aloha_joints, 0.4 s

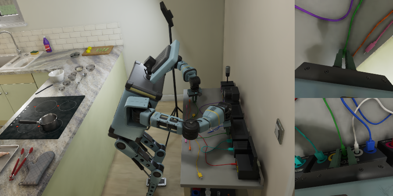R joints 109 24 -85 75 76 -84 51, 622 -137 49, 13 1 -99, 0 100 1, 21. L joints 115 60 -101 124 80 -88 170, 404 292 27, -5 13 -99, -96 -27 1, 10. Torso joints 397. Base. Camera 412 -1521 1239, -19 83 -53, 98 14 -13
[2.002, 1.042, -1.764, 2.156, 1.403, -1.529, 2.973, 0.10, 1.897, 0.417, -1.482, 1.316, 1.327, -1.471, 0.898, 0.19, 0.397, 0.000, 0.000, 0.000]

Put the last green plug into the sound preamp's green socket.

[2.091, 1.059, -1.691, 2.129, 1.466, -1.610, 2.515, 0.00, 1.911, 0.432, -1.472, 1.351, 1.335, -1.496, 0.918, 0.23, 0.397, 0.000, 0.000, 0.000]
